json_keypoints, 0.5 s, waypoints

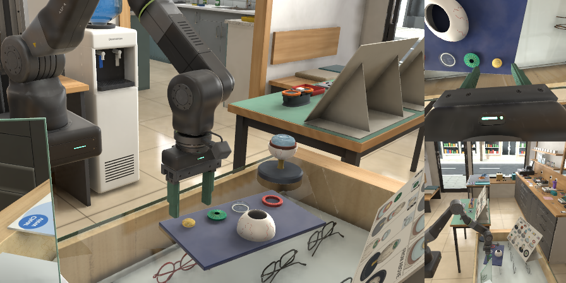R 620 71 852, 0 0 -100, 0 -100 0, 71. Camera 1195 -416 1264, -69 64 -35, 67 74 4
{"arm": {"points": [620.3, 70.6, 972.1, 619.7, 116.9, 852.3, 619.7, 25.5, 851.9]}}

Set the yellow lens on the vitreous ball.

{"arm": {"points": [621.3, 66.2, 966.3, 621.1, 96.5, 846.3, 621.1, 36.1, 846.3]}}
